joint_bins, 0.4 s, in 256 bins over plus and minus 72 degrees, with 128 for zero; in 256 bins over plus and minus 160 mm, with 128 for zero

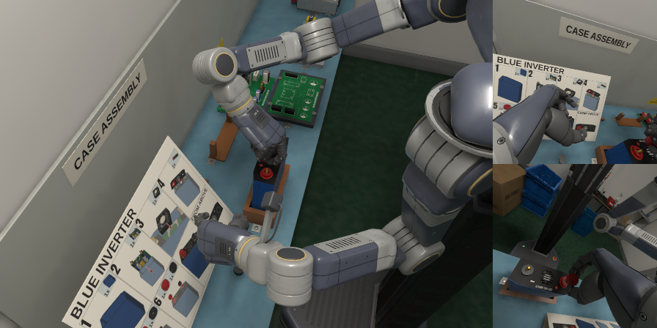R joints -3 56 -56 67 81 -113 -101, 370 43 236, 0 0 -100, -97 23 0, 18, tips 15 31 124, 24 64 125, 6 64 124, -10 42 56, -22 42 51. L joints 43 -4 -1 115 55 -87 0, 406 234 251, 20 -74 -65, -96 -27 0, 32, tips 15 -14 124, 15 -79 126, 6 -44 74, -10 -40 66, -22 -39 60. Torso joints 687. Base. Camera 253 622 950, 16 -59 -79, -96 -29 2

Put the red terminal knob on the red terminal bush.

125 133 117 122 133 130 117 9 129 128 129 128 128 128 128 128 128 128 128 128 128 128 128 128 128 128 128 128 128 128 86 128 128 128 128 128 128 128 128 128 128 128 128 128 128 128 127 128 128 128
